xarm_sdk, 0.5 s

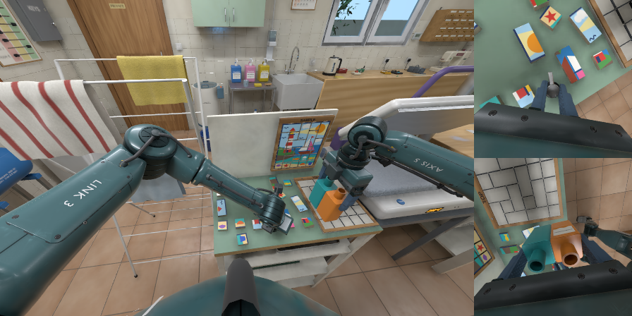R 430 -283 185, 0 0 -100, -98 -21 0, 95. L 413 -127 37, 35 -23 -91, -56 -83 0, 22. Base. Head 1 39. Camera 115 2 571, 78 1 -63, 2 -100 0
right.set_servo_cartesian([430.0, -283.4, 184.6, 180.0, 0.1, -77.7])
right.set_gripper_position(736)
left.set_servo_cartesian([412.8, -127.0, 36.9, 180.0, -24.8, -34.0])
left.set_gripper_position(169)
base.move(0.0, 0.0, 0.0)
head.move(1.0, 39.0)

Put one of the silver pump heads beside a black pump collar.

right.set_servo_cartesian([430.1, -283.5, 185.5, 180.1, 0.2, -77.7])
right.set_gripper_position(705)
left.set_servo_cartesian([412.5, -127.0, 33.6, 180.0, -24.8, -34.0])
left.set_gripper_position(94)
base.move(0.1, 0.0, 0.0)
